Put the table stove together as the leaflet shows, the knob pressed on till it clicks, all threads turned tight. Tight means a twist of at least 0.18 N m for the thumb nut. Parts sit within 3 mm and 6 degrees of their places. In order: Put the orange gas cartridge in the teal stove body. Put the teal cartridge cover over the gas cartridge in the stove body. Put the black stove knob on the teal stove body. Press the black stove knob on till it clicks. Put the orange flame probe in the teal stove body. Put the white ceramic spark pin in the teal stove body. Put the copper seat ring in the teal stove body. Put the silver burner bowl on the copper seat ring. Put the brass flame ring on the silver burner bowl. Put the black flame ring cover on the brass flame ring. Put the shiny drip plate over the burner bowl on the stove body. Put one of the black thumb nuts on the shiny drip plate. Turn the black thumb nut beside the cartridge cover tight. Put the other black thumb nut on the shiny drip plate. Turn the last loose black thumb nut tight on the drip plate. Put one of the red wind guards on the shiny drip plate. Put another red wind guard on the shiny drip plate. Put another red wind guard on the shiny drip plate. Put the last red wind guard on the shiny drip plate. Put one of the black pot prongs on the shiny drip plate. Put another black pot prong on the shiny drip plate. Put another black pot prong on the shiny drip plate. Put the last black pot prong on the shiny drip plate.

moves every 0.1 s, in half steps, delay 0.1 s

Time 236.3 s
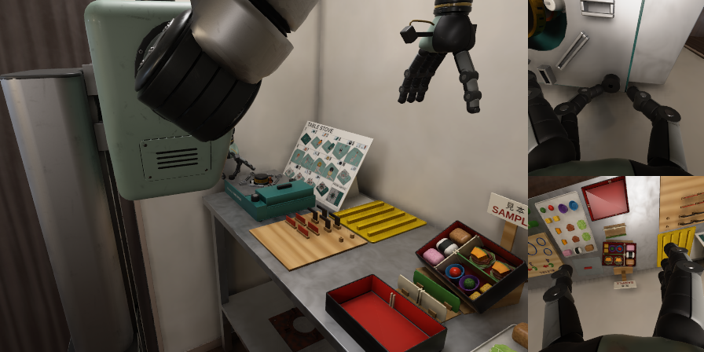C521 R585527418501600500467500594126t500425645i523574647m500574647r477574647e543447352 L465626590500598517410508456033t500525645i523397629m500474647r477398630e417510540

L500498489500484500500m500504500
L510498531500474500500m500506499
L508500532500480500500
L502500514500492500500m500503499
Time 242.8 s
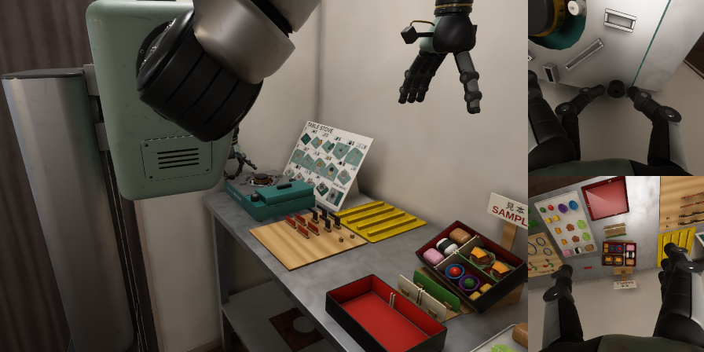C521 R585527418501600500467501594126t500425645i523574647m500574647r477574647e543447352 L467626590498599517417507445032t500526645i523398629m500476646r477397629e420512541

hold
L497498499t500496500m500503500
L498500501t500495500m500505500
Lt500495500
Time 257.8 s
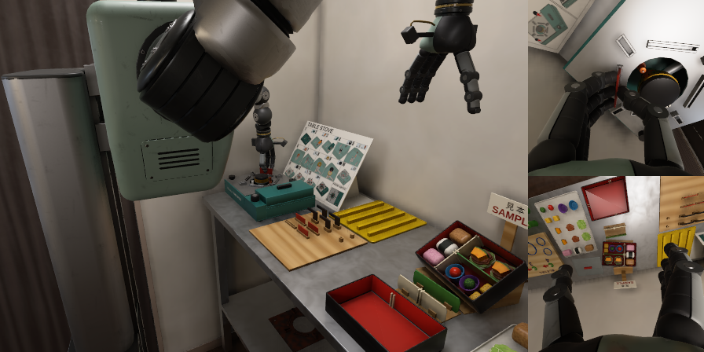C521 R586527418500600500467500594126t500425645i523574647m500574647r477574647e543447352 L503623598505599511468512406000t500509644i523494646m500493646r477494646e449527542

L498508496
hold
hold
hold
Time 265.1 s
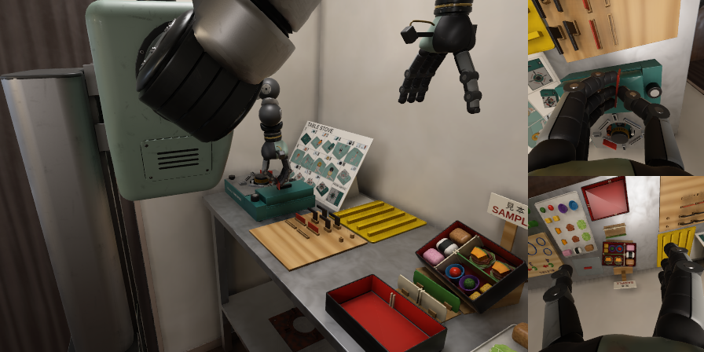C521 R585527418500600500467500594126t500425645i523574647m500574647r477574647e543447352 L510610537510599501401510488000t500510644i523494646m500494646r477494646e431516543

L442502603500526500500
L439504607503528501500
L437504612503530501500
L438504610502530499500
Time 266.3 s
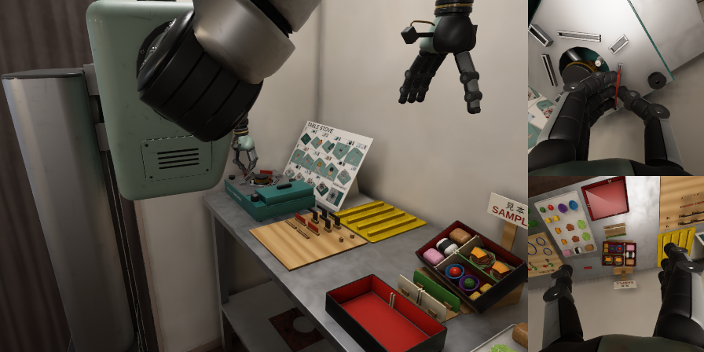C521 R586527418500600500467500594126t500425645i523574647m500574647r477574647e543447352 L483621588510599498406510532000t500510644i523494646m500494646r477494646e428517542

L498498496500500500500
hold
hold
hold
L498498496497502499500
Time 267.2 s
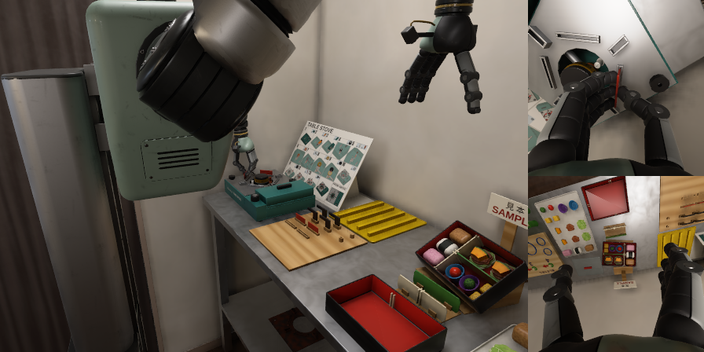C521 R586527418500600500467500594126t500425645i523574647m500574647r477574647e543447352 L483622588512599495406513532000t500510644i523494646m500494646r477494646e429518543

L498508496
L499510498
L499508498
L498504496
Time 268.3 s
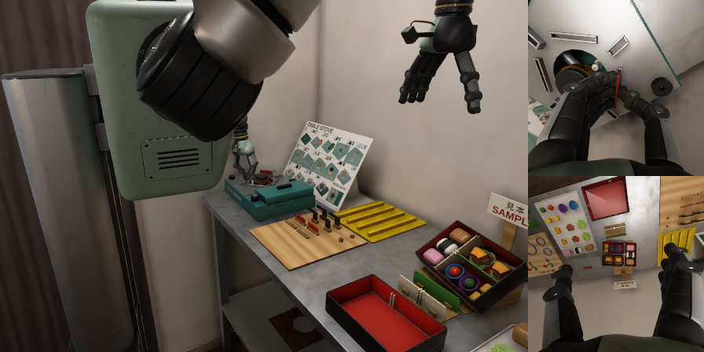C521 R586527418500600500467500594126t500425645i523574647m500574647r477574647e543447352 L483624588512599495406513532000t500511644i523493646m500493647r477493646e430519543

Lt500501499i500499499m500499499r500499499
L498496496i500499500m500499500r500499500
Lt500504500i500496500m500496500r500496500
L498494496t500505500m500496500
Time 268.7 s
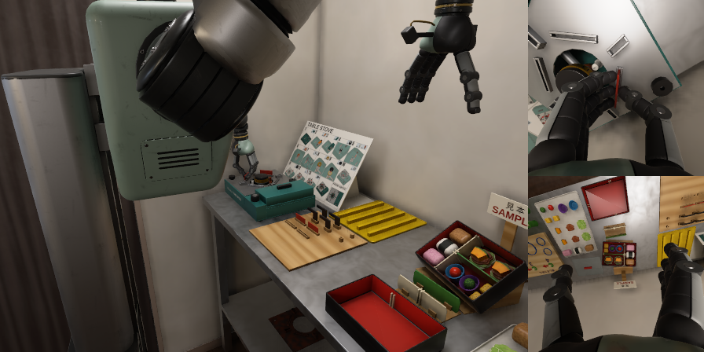C521 R586527418500600500467500594126t500425645i523574647m500574647r477574647e543447352 L483624588512599495406513532003t500512644i523491646m500491646r477491646e430518543

L498478496t500504500i500495500m500495500r500495500
L499458494t500502500i500496500m500496500r500496500
L507450486500496500500t500501501
L517452470500492500500r500498501
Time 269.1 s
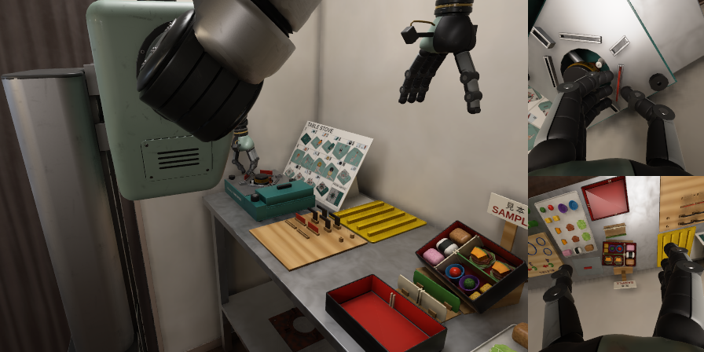C521 R586527418500600500467501594126t500425645i523574647m500574647r477574647e543447352 L484617587512599495406513531011t500516644i523486646m500487646r477487646e427516542

L535466447501484502500i500499501m500499501
L550482427501476502500m500499500
L563492407499470503500
L571494395499466503500
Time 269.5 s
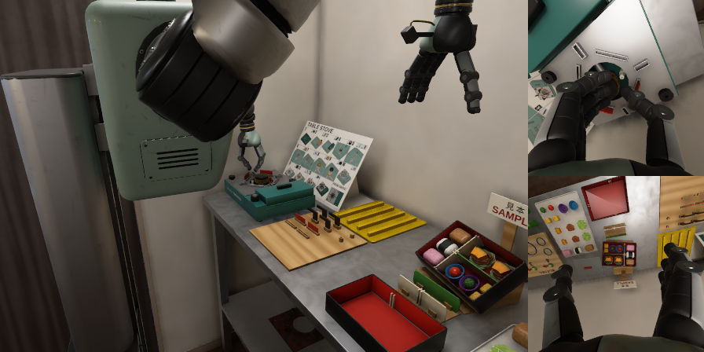C521 R585527418500600500467500594126t500425645i523574647m500574647r477574647e543447352 L494613573511599497402511515013t500516645i523485647m500486646r477485647e425514542

L574494392501464502500
L573494390500464500500
L572494393500466500500
L570498393500466500500
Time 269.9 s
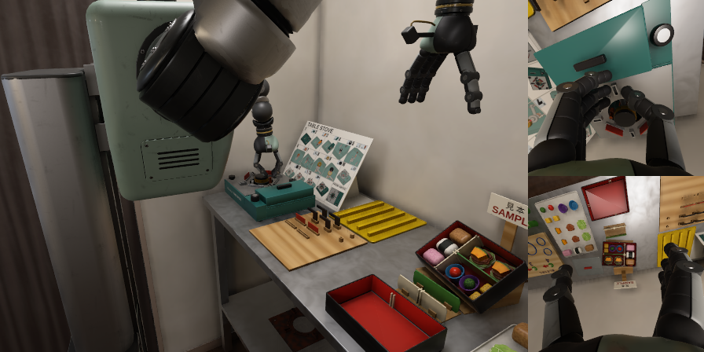C521 R586527418500600500467500594126t500425645i523574647m500574647r477574647e543447352 L508612552510599500401510492013t500516645i523485647m500485646r477485647e430517543

L568506399500466500500e573534502
L565518402501466502500e581534499
L562538408503470501500
L559558412502472499500
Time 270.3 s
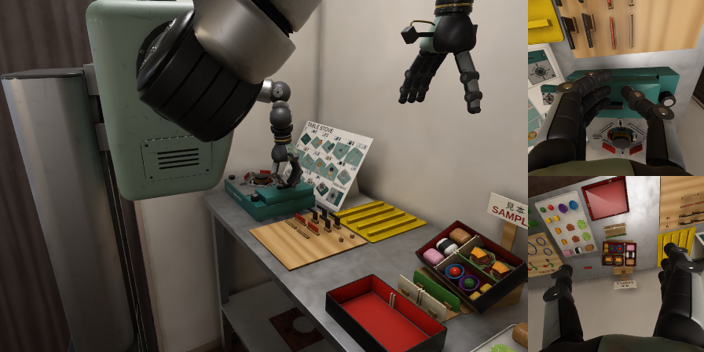C521 R586527418501600500467501594126t500425645i523574647m500574647r477574647e543447352 L524616529509600503407510466013t500516645i523485647m500485646r477485647e450526543

L543572434502478499500
L528576454500486500500
L512562477499492498500
L500542491
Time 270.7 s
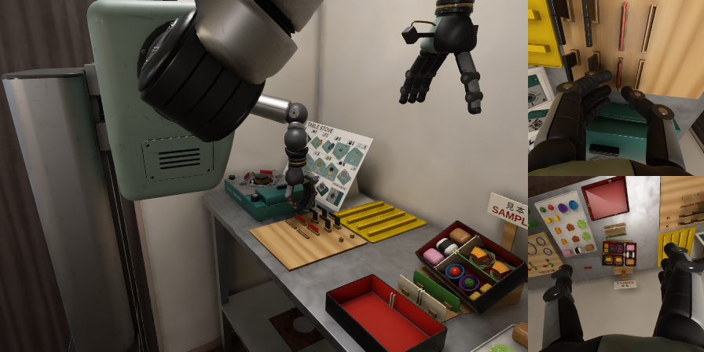C521 R586528418500600500467500594126t500425645i523574647m500574647r477574647e543447352 L531631518508600504411509455013t500516645i523485647m500485646r477485647e459535539

L497520499
hold
hold
hold
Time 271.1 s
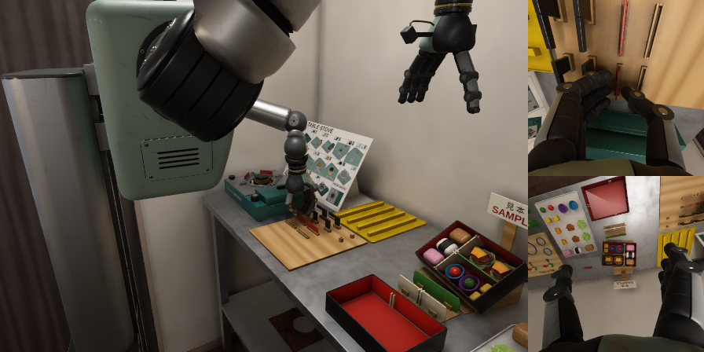C521 R585527418501600500467501594126t500425645i523574647m500574647r477574647e543447352 L531635518509600504412510454013t500516645i523485647m500485646r477485647e460537538

L499508498
L498518501501500497500
L497520499
L499514498
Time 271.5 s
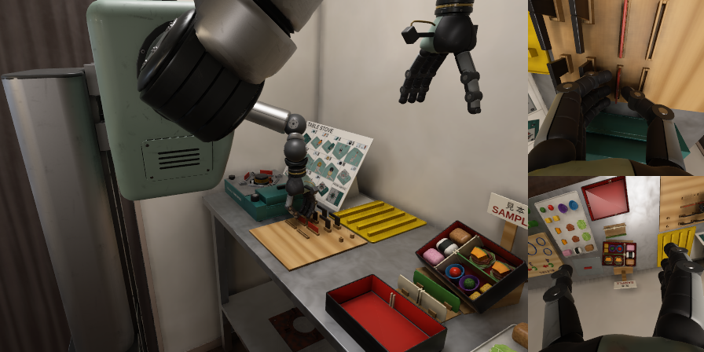C521 R586527418500600500467500594126t500425645i523574647m500574647r477574647e543447352 L532638519510599504412511454013t500516645i523485647m500485646r477485647e460539538

hold
hold
L498498496
hold
Lt500498500i500503499m500501500r500503499
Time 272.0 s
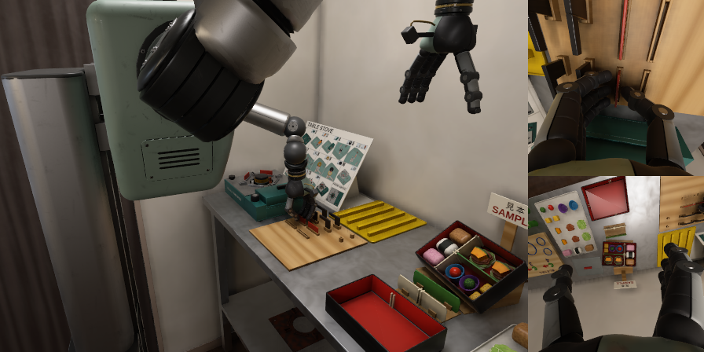C521 R586527418500600500467500594126t500425645i523574647m500574647r477574647e543447352 L532639518510599505412511454013t500516645i523485647m500485646r477485647e460539538

Lt500495500i500506499m500504500r500506499
L499498498i500506500r500506500
Lt500495500m500504500
Lt500495500i500505500m500504500r500504500
Lt500495500i500505500m500504500r500505500
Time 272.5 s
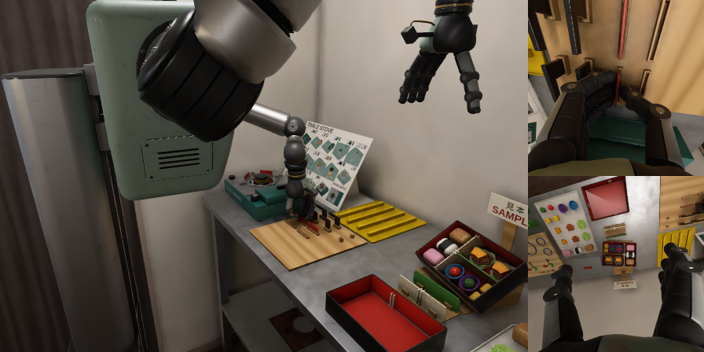C521 R586527418500600500467500594126t500425645i523574647m500574647r477574647e543447352 L532639519510599505412511454004t500512645i523491647m500489646r477491647e460539538

Lt500499500m500504500
Lt500501500i500500499m500505501r500500499
Lt500496498i500503499m500501500r500502499
Lt500489495i500505498m500503498r500505498
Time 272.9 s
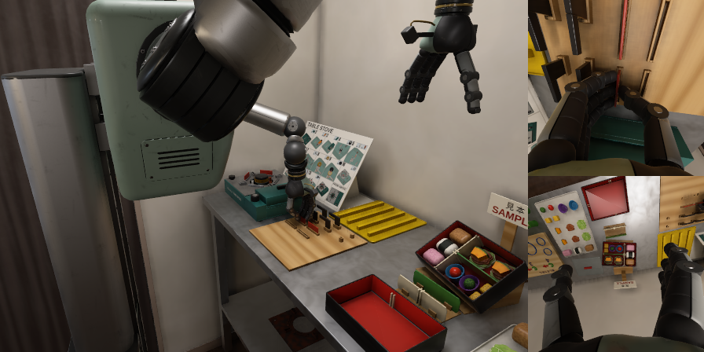C521 R585527418501600500467500594126t500425645i523574647m500574647r477574647e543447352 L532639519510599505412511454001t500512646i523493647m500493647r477493647e460539538

Lt500483492i500508497m500505496r500508497
L499494498t500483492i500509496m500507496r500509496
L499472498
L498446501500502500500
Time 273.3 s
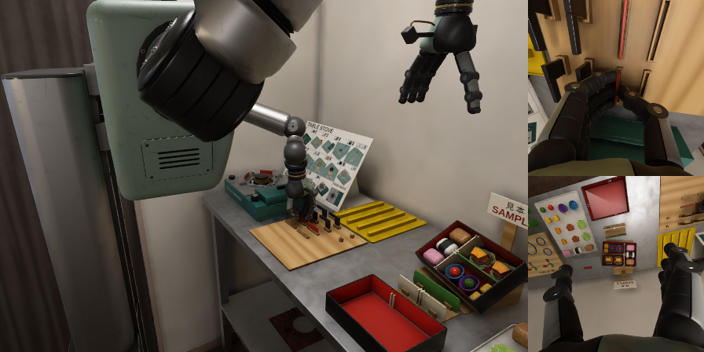C521 R586527418500600500467500594126t500425645i523574647m500574647r477574647e543447352 L532638519510599504412511454000t500509645i523494647m500493646r477494647e459538538

L492420517500508500500
L485404535500514500500e478446519
L480402557499522503500
L474410573499530503500
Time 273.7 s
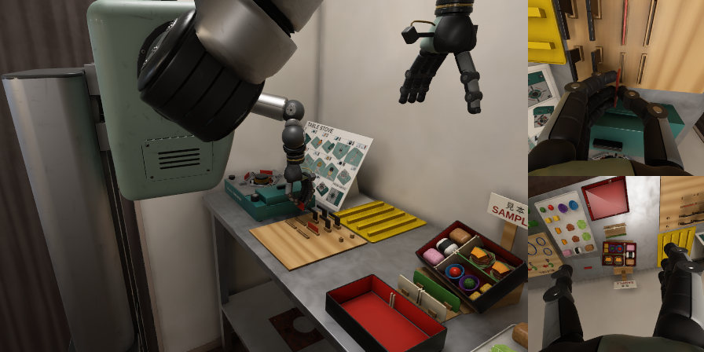C521 R586527418500600500467500594126t500425645i523574647m500574647r477574647e543447352 L530624523511599504409511459000t500509645i523494647m500493646r477494647e456531541

L469436587501534502500
L467460596501538502500
L466482608501542502500
L463494616501546502500
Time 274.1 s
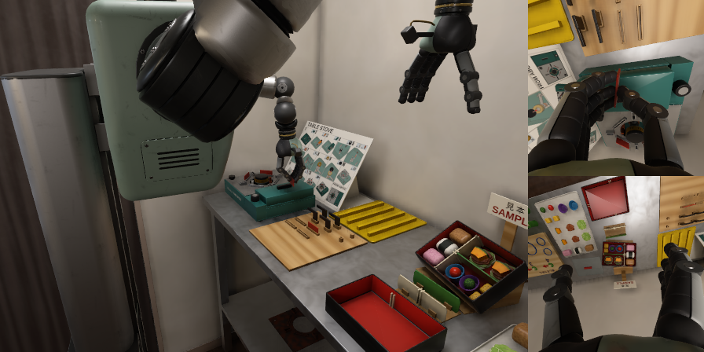C521 R585527418501600500467500594126t500425645i523574647m500574647r477574647e543447352 L524610541510599502402510483000t500509645i523494647m500493646r477494647e446522543

L462510619501548502500
L463522611501546502500
L467530592502540499500
L475534571502530499500
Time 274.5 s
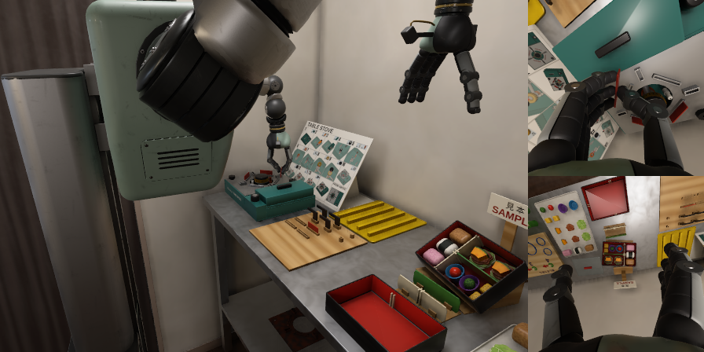C521 R585527418501600500467500594126t500425645i523574647m500574647r477574647e543447352 L516613570509600498403509521000t500509645i523494647m500493646r477494647e445522543

L483536541503518501500
L495532513
L496518502502502499500
L498504496
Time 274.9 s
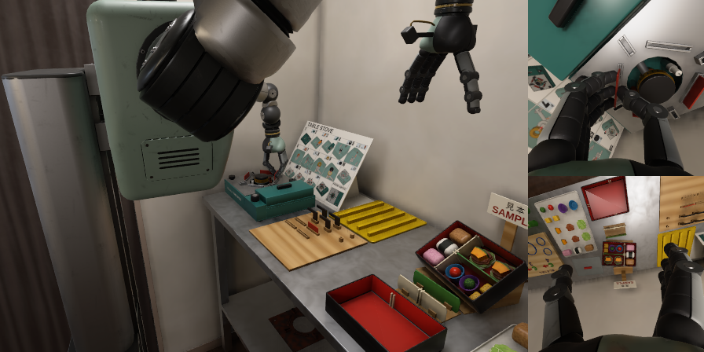C521 R586527418501600500467500594126t500425645i523574647m500574647r477574647e543447352 L513621578509600497406509531000t500509645i523494647m500493646r477494647e448524543

hold
hold
hold
L497500499497500497500
